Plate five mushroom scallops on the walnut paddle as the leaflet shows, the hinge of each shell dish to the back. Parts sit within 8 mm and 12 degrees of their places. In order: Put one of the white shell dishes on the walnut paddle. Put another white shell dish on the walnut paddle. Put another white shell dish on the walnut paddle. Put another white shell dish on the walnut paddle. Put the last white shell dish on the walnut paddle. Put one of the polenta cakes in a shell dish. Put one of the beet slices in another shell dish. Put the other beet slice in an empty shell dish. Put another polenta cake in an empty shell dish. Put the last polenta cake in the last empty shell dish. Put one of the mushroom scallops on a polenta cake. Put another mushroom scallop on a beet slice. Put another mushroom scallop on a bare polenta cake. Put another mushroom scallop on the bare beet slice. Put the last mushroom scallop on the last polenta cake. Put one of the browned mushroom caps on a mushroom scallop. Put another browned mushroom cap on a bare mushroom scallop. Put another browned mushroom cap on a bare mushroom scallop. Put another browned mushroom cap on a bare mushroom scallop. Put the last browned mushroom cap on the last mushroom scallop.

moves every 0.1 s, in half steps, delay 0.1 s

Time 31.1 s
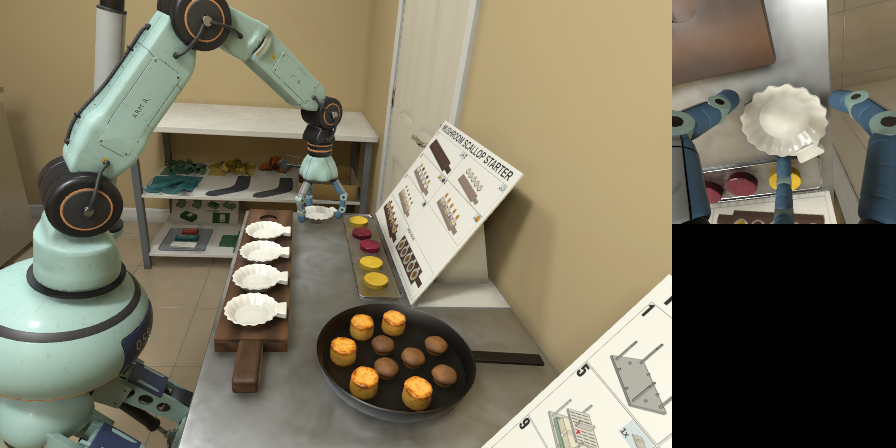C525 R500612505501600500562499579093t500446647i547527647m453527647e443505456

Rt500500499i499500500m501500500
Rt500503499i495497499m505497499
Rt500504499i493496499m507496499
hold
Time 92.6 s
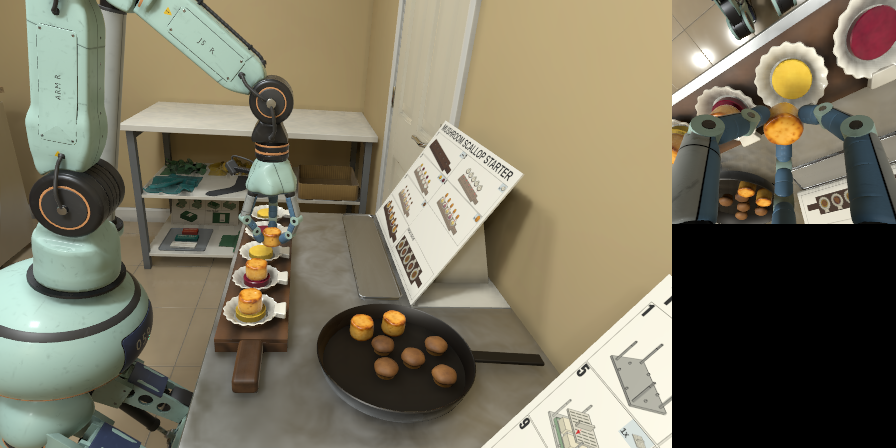C525 R479596437501600500583500556033t500476646i521512647m478512646e406488431

hold
hold
R487504511
R476508520
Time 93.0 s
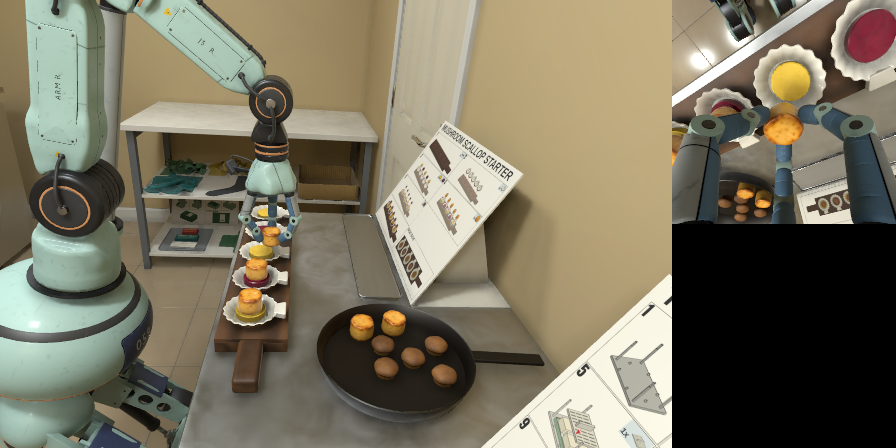C525 R479597437500600500583500556033t500476646i521512647m478512646e406488431

R474516520
R479524517
R487526511
R495520503t500504499i495497498m504497499
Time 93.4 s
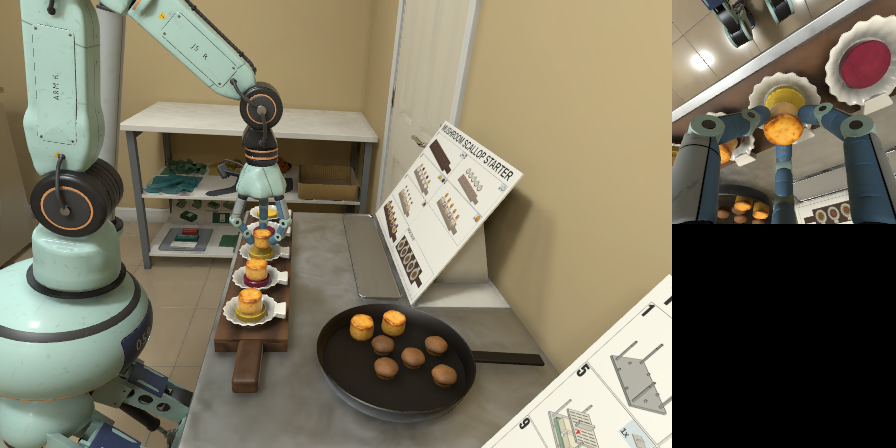C525 R474601442500600500583500556033t500476646i521512647m478512646e404488430

R500510500t500501500i498499500m501499500
R500504500t500499500i501501500m499501500
Rt500497500i503502500m498502500
Rt500496500i504502500m496502500
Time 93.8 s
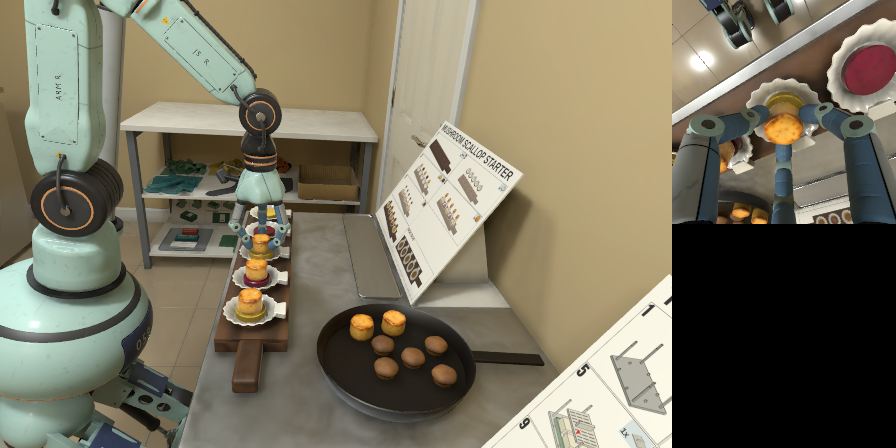C525 R474603442500600500583500556036t500475647i522513647m477513646e406488430

hold
Rt500497500m499501500
Rm500501500
Ri501501500
Rt500499500
Rm499500500
hold
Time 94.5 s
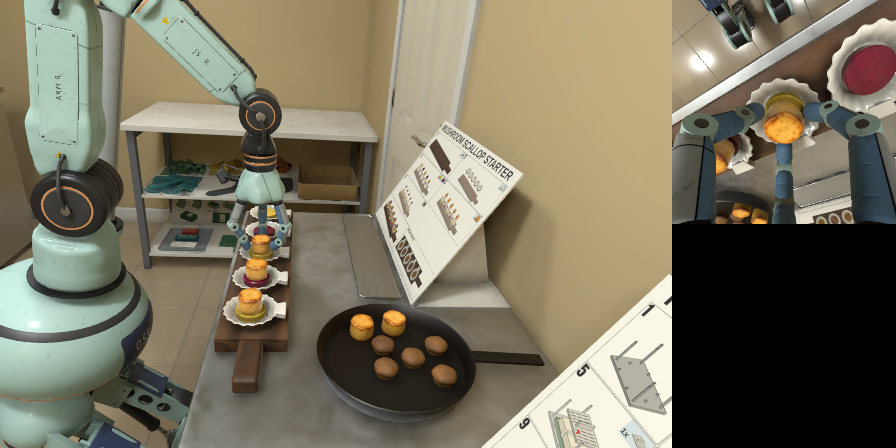C525 R474603442500600500583500556044t500470647i526515647m474515647e406488430

hold
R500480500
R503464497500504500500
R517468482500512500500
R537482464500518500500
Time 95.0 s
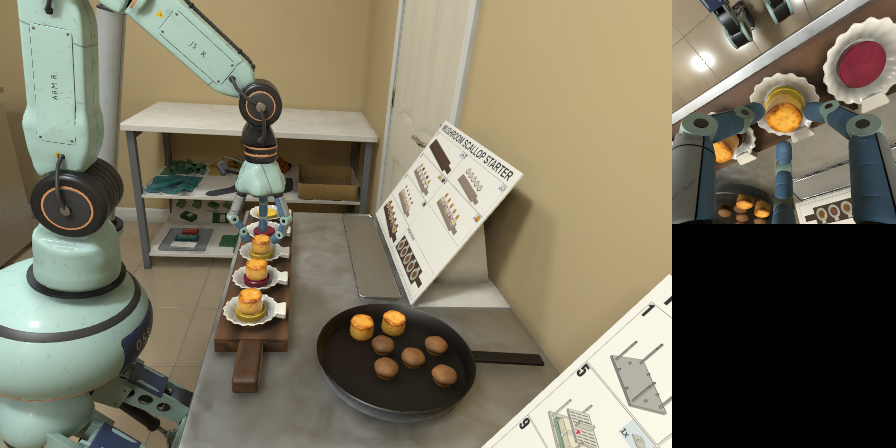C525 R474598441500600500584500554045t500470647i526515647m473515647e403488430

R557494445500526500500
R569504430500530500500
R575510423500534500500
R575514423498536499500
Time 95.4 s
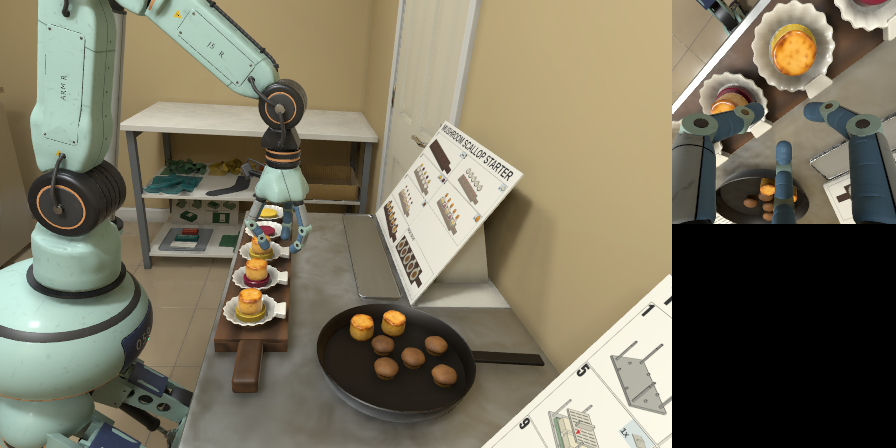C525 R487597428500600501593500536045t500470647i526515647m473515647e411489431

R575514425498536499500
R575514423499538498500
R575514423499538498500
R575514423498536499500
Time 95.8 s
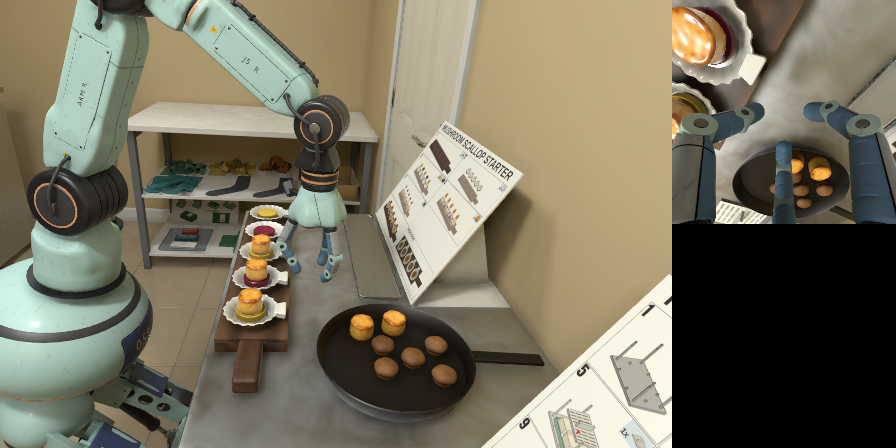C525 R503600411500600501600500508045t500470647i526515647m473515647e428493428

R575516425498534499500
R569514432499532498500
R554510446499526498500
R537508463498520499500
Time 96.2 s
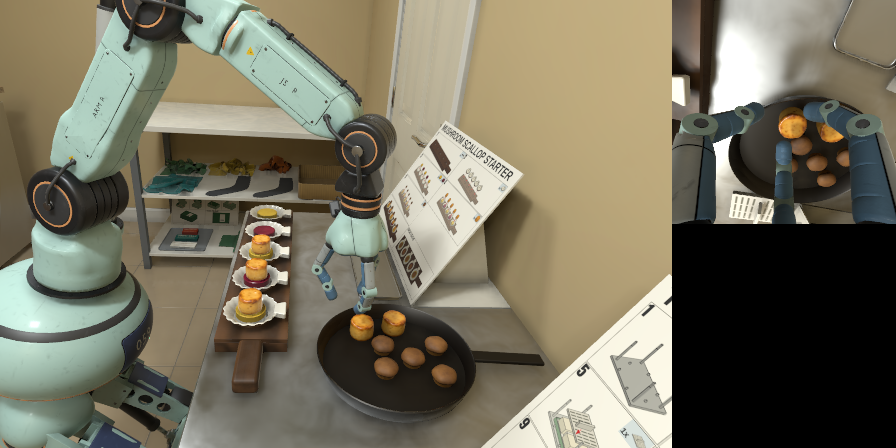C525 R519603395500600501599500483045t500470647i526515647m473515647e443502421

R519504483498512499500
hold
hold
hold
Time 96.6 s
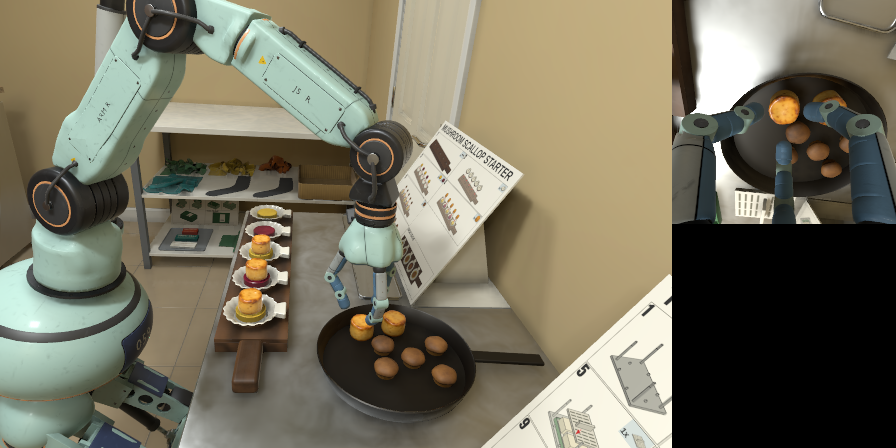C525 R522603392500600500597500476045t500470647i526515647m473515647e448505419

R500522500
R500542500
R500542500
R500532500
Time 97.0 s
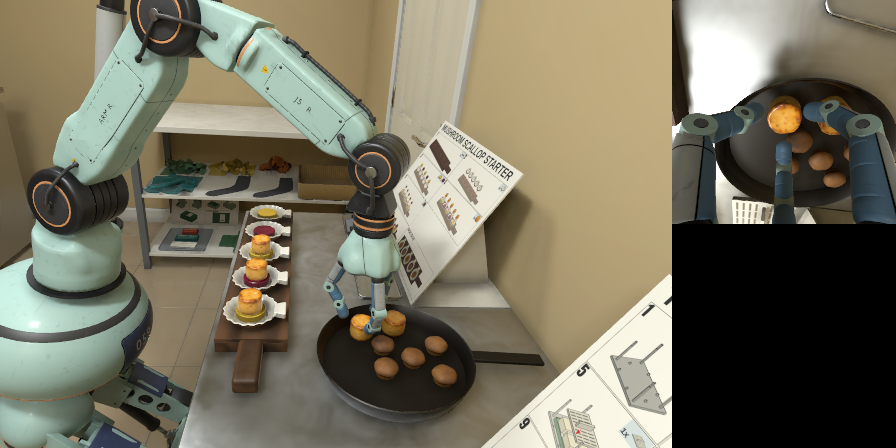C525 R522609392500600500597500476045t500470647i526515647m473515647e449506418

R500516500
hold
hold
Rt500512500i489494500m510494500
hold
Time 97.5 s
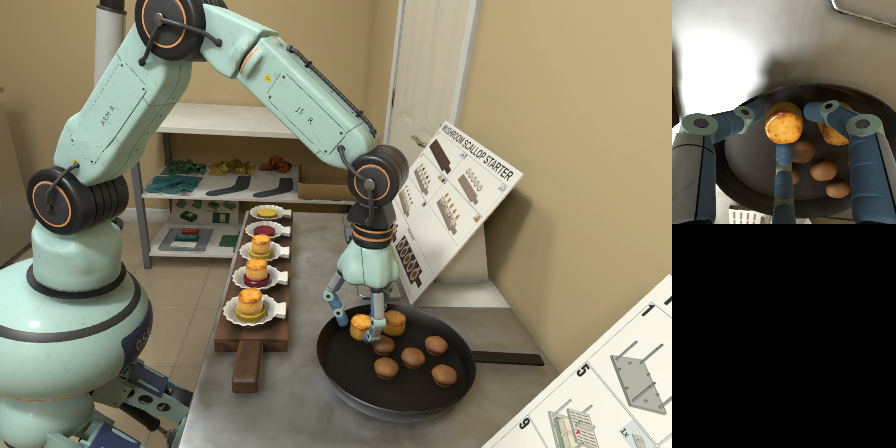C525 R522612392500600500597500476045t500470647i526515647m474515647e451507418

Rt500508500i493496500m508496500
Rt500502498i495497497m504498498
R500502500t500504497i493495495m507496496
hold
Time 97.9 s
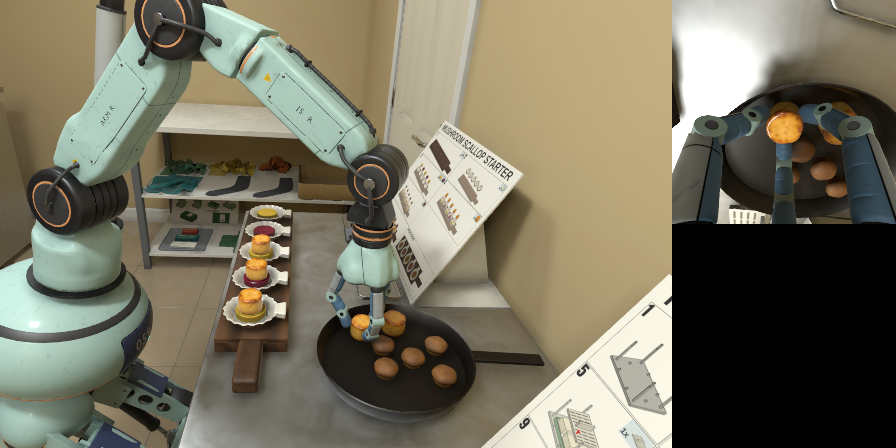C525 R522612392500600500597500476034t500476647i522513648m478513648e451507418

hold
Ri494497497m506497497
hold
hold
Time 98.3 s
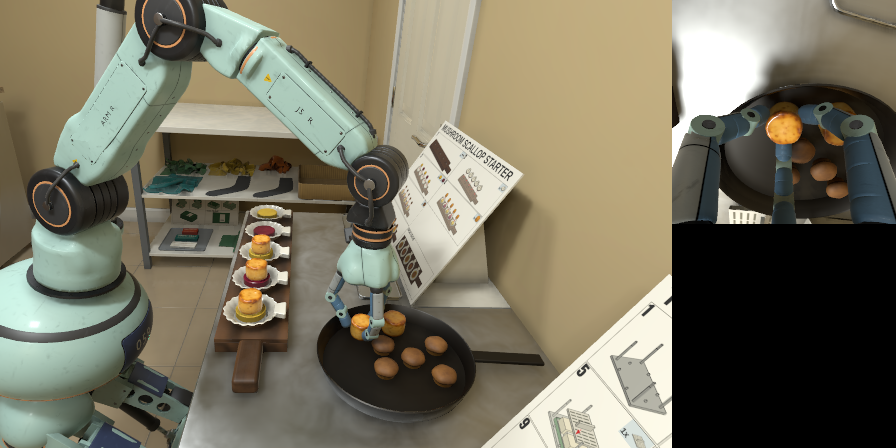C525 R522612392500600500597500476033t500476647i521512646m478512646e451507418

R500476500500498500500
R497452503500494500500
R486440519500484500500
R474442541500472500500
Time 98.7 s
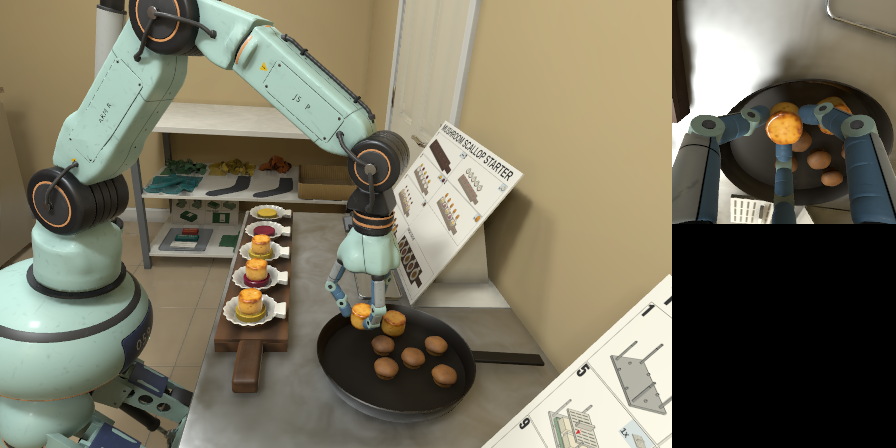C525 R522606393500600500598500480033t500476647i521512646m478512646e449506419

R459456565500468500500
R448472583500466500500
R444486590500466500500
R441496594501466502500
